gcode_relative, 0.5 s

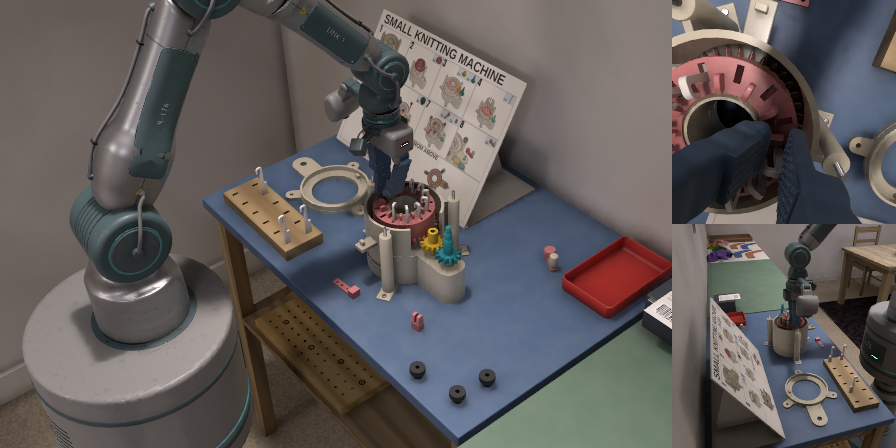R 510 -44 147, 0 1 -100, 2 100 1, 11. Base. Camera -309 -1098 1160, 43 64 -63, 79 -61 -8

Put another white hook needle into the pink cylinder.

G91 G1 X-0.3 Y1.0 Z-2.3 A0.0 B0.1 C0.0 S26.5
